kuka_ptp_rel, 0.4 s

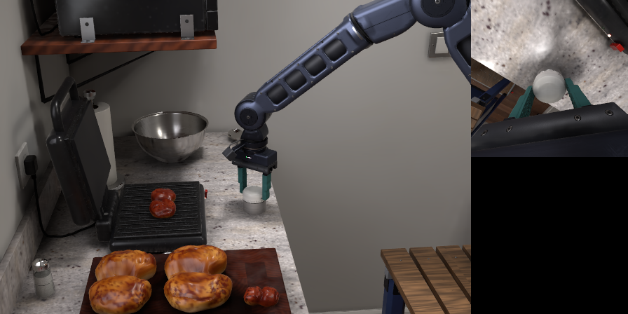R joints -67 32 0 99 0 49 107, 424 594 54, 0 0 -100, 64 77 0, 61. Camera -1015 737 798, 91 -6 -41, -7 -100 -2

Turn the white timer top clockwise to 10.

PTP_REL {A1 0.03, A2 -0.66, A3 0.04, A4 -0.20, A5 -0.01, A6 0.82, A7 -0.09}
GRIP(81.7)
